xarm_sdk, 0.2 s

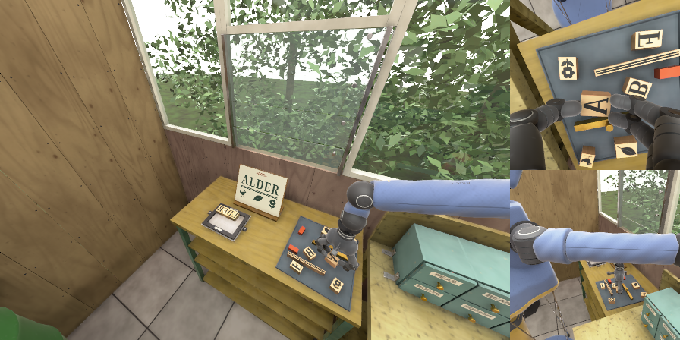R 551 -285 928, 0 0 -100, 67 74 0, 41, tips 0 -32 159, 15 32 161, -15 32 161. Camera 142 0 1664, 81 10 -58, 12 -99 -1
arm.set_servo_cartesian([551.0, -285.4, 927.9, -179.8, -0.1, 138.0])
arm.set_gripper_position(230)
arm.move_thumb(0.0, -31.8, 159.0)
arm.move_index(15.2, 32.0, 160.6)
arm.move_middle(-15.2, 32.0, 160.6)

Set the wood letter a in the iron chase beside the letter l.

arm.set_servo_cartesian([577.0, -230.1, 934.4, -179.4, 0.2, 152.0])
arm.set_gripper_position(147)
arm.move_thumb(0.0, -25.7, 156.4)
arm.move_index(15.2, 28.5, 159.6)
arm.move_middle(-15.2, 28.5, 159.6)
